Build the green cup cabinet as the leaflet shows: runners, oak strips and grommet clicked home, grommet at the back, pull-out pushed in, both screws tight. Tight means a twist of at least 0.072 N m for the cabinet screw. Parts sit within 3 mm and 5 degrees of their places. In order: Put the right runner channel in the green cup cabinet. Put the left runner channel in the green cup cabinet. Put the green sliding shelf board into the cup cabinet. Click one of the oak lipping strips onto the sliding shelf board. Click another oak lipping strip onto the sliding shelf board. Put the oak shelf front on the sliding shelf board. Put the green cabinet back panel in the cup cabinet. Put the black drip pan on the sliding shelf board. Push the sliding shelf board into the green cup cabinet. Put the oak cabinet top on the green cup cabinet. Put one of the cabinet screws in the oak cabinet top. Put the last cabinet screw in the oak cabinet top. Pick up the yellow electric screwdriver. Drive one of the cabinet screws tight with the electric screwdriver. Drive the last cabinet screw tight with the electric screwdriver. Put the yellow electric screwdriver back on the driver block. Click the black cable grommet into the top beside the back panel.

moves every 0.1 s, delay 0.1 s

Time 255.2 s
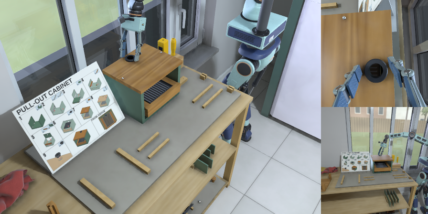C543 R460717578482593467411499545064e547644646

R499494501
R499499501500500500470
R500501500
R500501499
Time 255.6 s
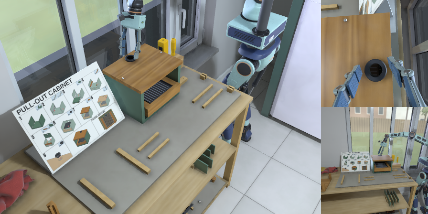C543 R459714578482593467411499545060e547644645

R501502498
R500505499
R500510500
R500515500
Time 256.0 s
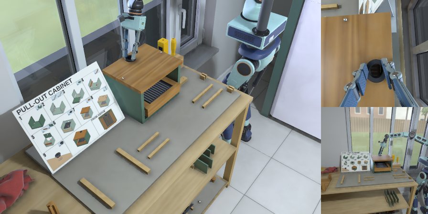C543 R459715578482593467411499545034e547644645

R500521500
R500524500
R500525500
hold
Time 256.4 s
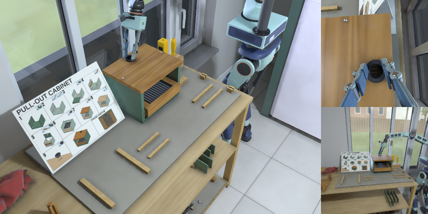C543 R459715578481592466411498545034e547644646

hold
R500519500
R500512500
R500506500
R500500500
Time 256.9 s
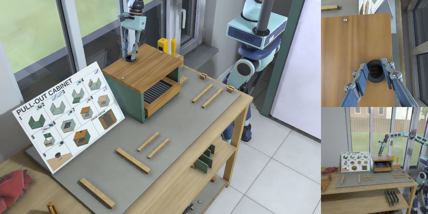C543 R459715578482592466411499545034e547644646

R501498500
R500497501500500500530
R500498501
R500500500
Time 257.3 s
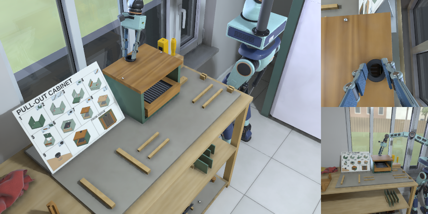C543 R459715578482593467411499545040e547644645

hold
hold
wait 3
R500501500
R500504500
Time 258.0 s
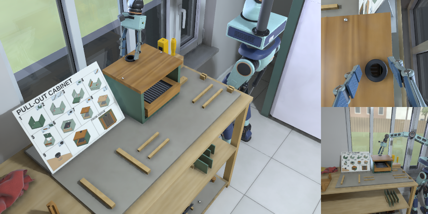C543 R459715578482593467411499545064e547643645

R500507500
R500508500
R500507500
hold
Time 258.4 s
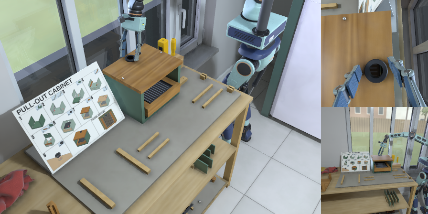C543 R459717578482593467411499545064e547644646

hold
R500503500
R500503500500500500485
hold
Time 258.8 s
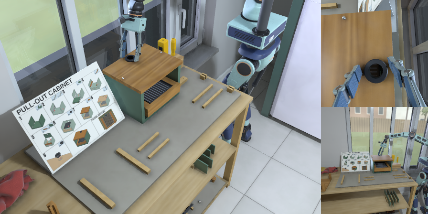C543 R459717578482593467411498545064e547644646

hold
hold
R500504500
hold
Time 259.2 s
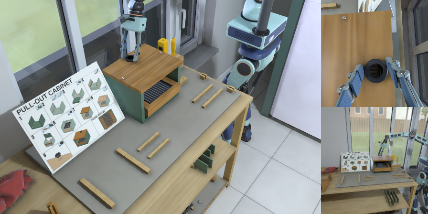C543 R460717578482593467411498545053e547644646

hold
R500503500
R500501500
hold
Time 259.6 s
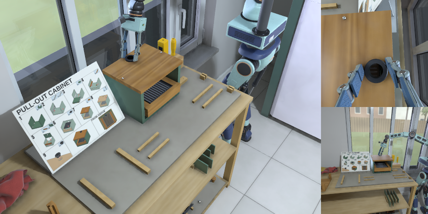C543 R460717578482593467411498545053e547643646

hold
hold
R500501500500500499511
hold
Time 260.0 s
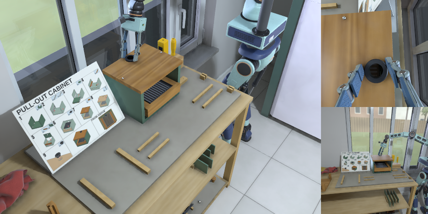C543 R460717578482593467411498545053e547643646

hold
hold
R500498500
R500493500
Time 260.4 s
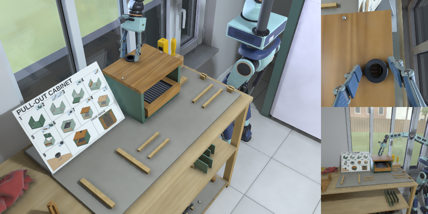C543 R460717578482593467411499545064e547644646

R499490500
R499493501
R499498501500500500470
R499500500
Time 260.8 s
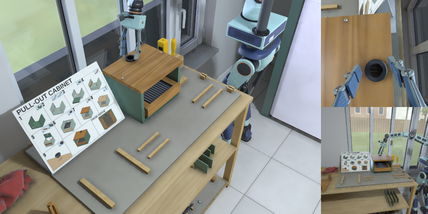C543 R459714578482593467411499545064e547644645

R500501499
R501502499
R501505499
R500510499
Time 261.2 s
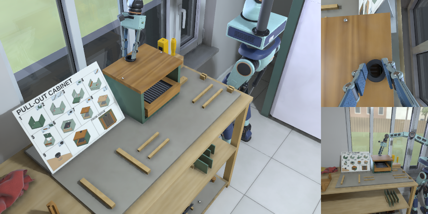C543 R459715578482593467411499545034e547644645

R500514500
R500521500
R500524500
R500525499
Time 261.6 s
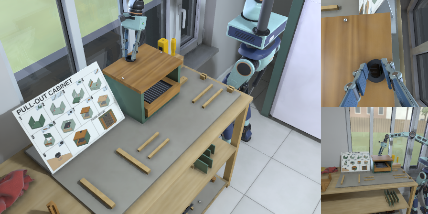C543 R459715578481592466411498545034e547644646

hold
hold
R500519499
R500512499
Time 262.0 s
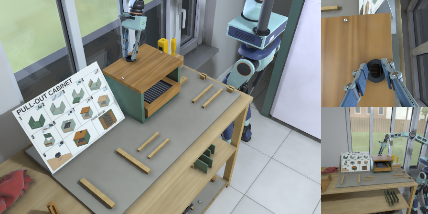C543 R460715578481592466411498545034e547644646

R500506499
R500500500
R500498500
R500497500500500500530
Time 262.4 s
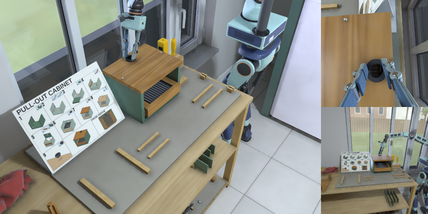C543 R460715578482593467411499545034e547644645

R500498500
R500500500
hold
hold
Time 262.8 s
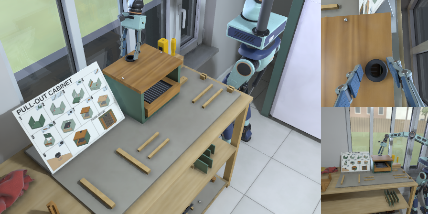C543 R460715578482593467411499545064e547644645

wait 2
R500501500
R500502500
R500504500
R500506500
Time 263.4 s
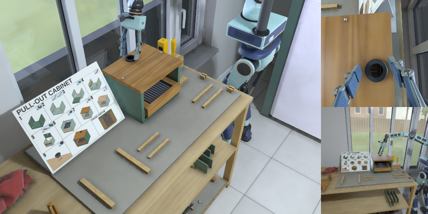C543 R460715578482593467411499545064e547644645

R500507500
R500507500
hold
hold
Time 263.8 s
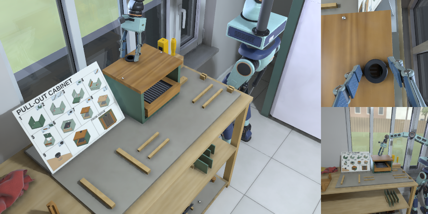C543 R459717578482593467411499545064e547644645

hold
R500503500500500499485
hold
hold
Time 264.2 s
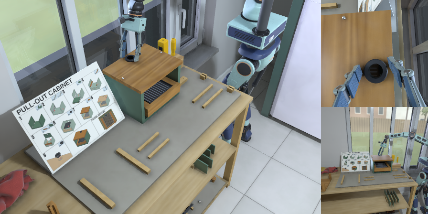C543 R459717578482593467411498545061e547644645

hold
hold
hold
hold
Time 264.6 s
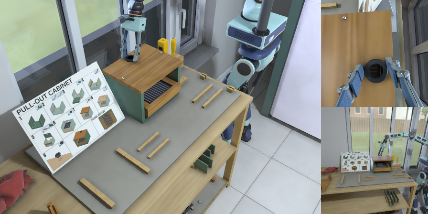C543 R460717578482593467411499545053e547644645

hold
hold
R500503500
R500501501
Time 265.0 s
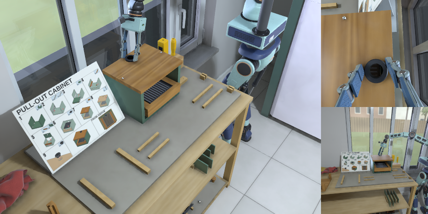C543 R460717578482593467411499545053e547644645

hold
R500501501500500500500
hold
hold
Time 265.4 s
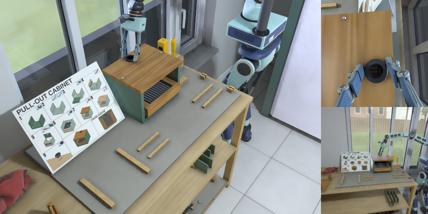C543 R460717578482593467411499545053e547644646

R500500501
R500499501
R500498501
R500497500
hold
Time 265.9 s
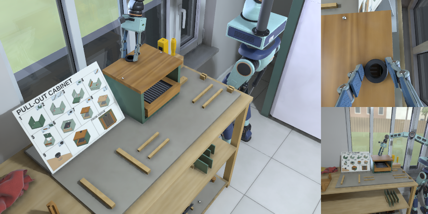C543 R460717578482593467411499545053e547644646

hold
R500497501500500500512
hold
hold
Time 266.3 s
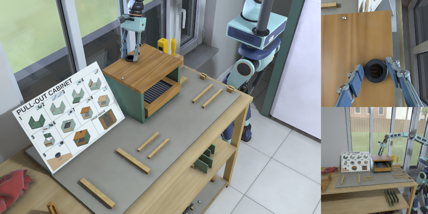C543 R459717578482593467411499545056e547644645

R500501499
hold
hold
hold
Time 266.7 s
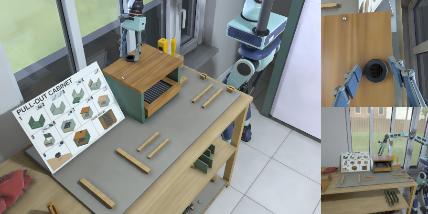C543 R459716578482593467411499545065e547644645

R501496502
R502491504
R506484511
R510480518
R514478527
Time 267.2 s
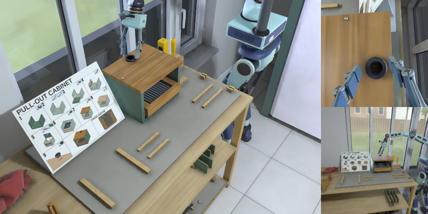C543 R461713580482593467411499545065e548640648

R517479532
R519480535
R519480536
R519481536
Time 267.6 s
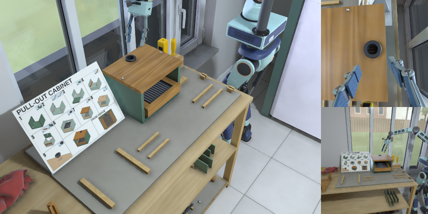C543 R467704593482593467411498545065e555625660

R517483533
R513487525
R509492516
R504497507
